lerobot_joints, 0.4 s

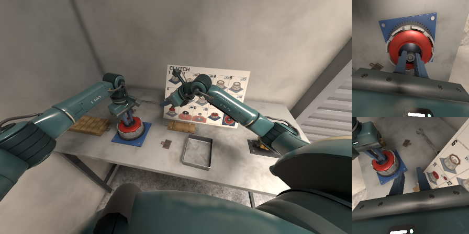R joints 42 39 -38 105 -125 62 3, 572 -139 175, 59 48 -65, 64 -77 1, 30. L joints 76 3 -76 46 -110 90 -100, 594 49 91, 0 0 -100, -63 77 0, 19. Torso joints 453. Base. Head -19 44. Camera 107 -27 534, 68 -24 -69, -33 -94 0
{"right_j1.pos": 42.5, "right_j2.pos": 39.4, "right_j3.pos": -38.3, "right_j4.pos": 104.8, "right_j5.pos": -124.9, "right_j6.pos": 62.5, "right_j7.pos": 2.7, "right_grip.pos": 27, "left_j1.pos": 76.0, "left_j2.pos": 3.5, "left_j3.pos": -75.7, "left_j4.pos": 45.5, "left_j5.pos": -109.5, "left_j6.pos": 89.7, "left_j7.pos": -100.4, "left_grip.pos": 17, "t1.pos": 452.7, "forward.pos": 0.0, "left.pos": 0.0, "turn_left.pos": 0.0, "pan.pos": -19.3, "tilt.pos": 44.0}

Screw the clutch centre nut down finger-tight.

{"right_j1.pos": 42.4, "right_j2.pos": 39.4, "right_j3.pos": -38.3, "right_j4.pos": 104.8, "right_j5.pos": -124.9, "right_j6.pos": 62.5, "right_j7.pos": 2.7, "right_grip.pos": 27, "left_j1.pos": 77.6, "left_j2.pos": 3.8, "left_j3.pos": -79.3, "left_j4.pos": 45.5, "left_j5.pos": -105.9, "left_j6.pos": 88.3, "left_j7.pos": -150.0, "left_grip.pos": 14, "t1.pos": 452.8, "forward.pos": 0.0, "left.pos": 0.0, "turn_left.pos": 0.0, "pan.pos": -19.2, "tilt.pos": 43.9}
